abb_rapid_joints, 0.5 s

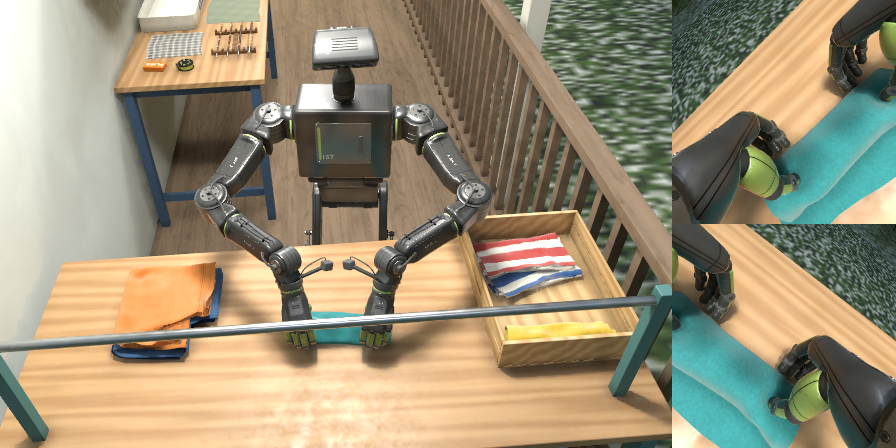R joints 74 27 -83 79 63 -62 47, 576 -74 839, -21 10 -97, 96 20 -19, 37, tips 15 21 124, 21 73 125, 4 73 125, -13 74 122, -28 76 109. L joints 78 29 -90 81 67 -59 49, 571 81 839, -22 -10 -97, -96 19 20, 38, tips 15 -20 125, 21 -73 125, 4 -73 125, -12 -73 121, -28 -75 109. Torso joints 393. Base. Camera 1587 90 2119, -75 -6 -66, -6 100 -3
T_ROB_R: MoveAbsJ [73.6,27.0,-83.3,79.1,62.8,-62.3,47.1], vmax, fine, tool0;
T_ROB_R: g_MoveTo 37.0;
T_ROB_R: Set_thumb [14.9,20.9,124.5];
T_ROB_R: Set_index [20.9,72.9,125.1];
T_ROB_R: Set_middle [3.9,73.0,125.4];
T_ROB_R: Set_ring [-12.6,73.8,121.5];
T_ROB_R: Set_little [-27.8,75.8,109.2];
T_ROB_L: MoveAbsJ [77.8,28.6,-90.0,80.6,66.7,-59.3,49.4], vmax, fine, tool0;
T_ROB_L: g_MoveTo 37.7;
T_ROB_L: Set_thumb [14.7,-20.3,124.6];
T_ROB_L: Set_index [20.8,-73.0,125.4];
T_ROB_L: Set_middle [4.1,-73.0,125.5];
T_ROB_L: Set_ring [-12.4,-73.2,121.4];
T_ROB_L: Set_little [-27.6,-75.2,109.4];
Set_torso [393.3];
Set_base [0.0,0.0,0.0];

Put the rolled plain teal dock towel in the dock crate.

T_ROB_R: MoveAbsJ [71.2,24.9,-83.5,74.1,64.0,-60.5,43.9], vmax, fine, tool0;
T_ROB_R: g_MoveTo 37.1;
T_ROB_R: Set_thumb [14.8,20.5,124.4];
T_ROB_R: Set_index [20.7,73.6,125.1];
T_ROB_R: Set_middle [3.9,72.9,125.4];
T_ROB_R: Set_ring [-12.7,72.9,121.5];
T_ROB_R: Set_little [-27.8,75.9,109.2];
T_ROB_L: MoveAbsJ [74.9,26.7,-90.1,75.9,68.0,-57.6,46.4], vmax, fine, tool0;
T_ROB_L: g_MoveTo 37.9;
T_ROB_L: Set_thumb [14.6,-20.3,125.0];
T_ROB_L: Set_index [20.8,-73.5,125.5];
T_ROB_L: Set_middle [4.0,-73.2,125.6];
T_ROB_L: Set_ring [-12.1,-73.5,121.3];
T_ROB_L: Set_little [-27.4,-75.5,109.1];
Set_base [0.1,0.0,0.0];
